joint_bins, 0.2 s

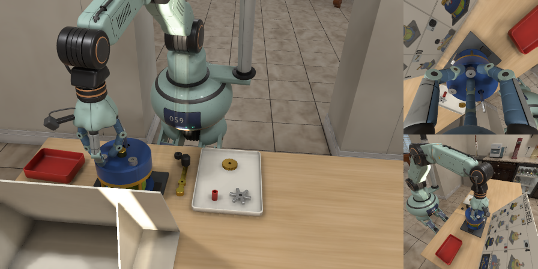R joints 2 34 59 0 77 162, 598 -25 148, 0 -1 -100, -96 -28 0, 26, tips 0 -21 146, 19 11 147, -18 10 147. Torso joints 158. Base. Camera 1197 334 661, -80 -18 -57, -22 98 0

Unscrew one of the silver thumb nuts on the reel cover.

128 127 129 128 127 139 47 128 128 128 128 128 128 128 128 128 128 128 128 128
